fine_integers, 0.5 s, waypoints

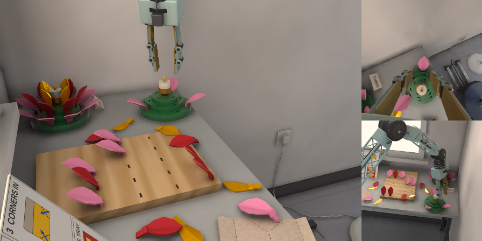R 878 -184 148, 5 -25 -97, -99 -10 -2, 60. Base. Camera 465 843 506, 29 -84 -46, -94 -33 0
87843,-18441,14827,22033,-19922,3044,6012,0,0,0

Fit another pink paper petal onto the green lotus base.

87694,1152,15320,19763,-23670,2874,6012,0,-11,-1
